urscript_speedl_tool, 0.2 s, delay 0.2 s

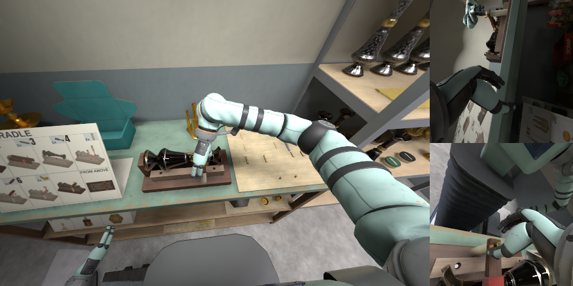R -33 429 238, 0 100 0, -42 0 -91, 44, tips 11 8 104, 17 63 106, 3 64 105. L -387 625 75, -31 50 81, -53 61 -59, 44, tips 13 -10 104, 17 -67 105, 3 -67 105. Base. Head -6 44. Camera 1384, 1 77 64, 100 -1 0

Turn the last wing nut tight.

speedl(in_tool([-0.010, -0.016, 0.001, 0.01, 0.05, 0.60]), a=5) # right
rq_move(238) # right
set_thumb([0.002, 0.029, -0.008]) # right
set_index([0.000, -0.038, -0.006]) # right
set_middle([0.002, -0.027, -0.005]) # right
speedl(in_tool([0.000, 0.000, 0.000, 0.00, 0.00, 0.00]), a=5) # left
rq_move(115) # left
set_thumb([0.000, 0.000, 0.000]) # left
set_index([0.000, 0.000, 0.000]) # left
set_middle([0.000, 0.000, 0.000]) # left
set_base([0.000, 0.000, 0.00])
set_head([0.00, 0.00])
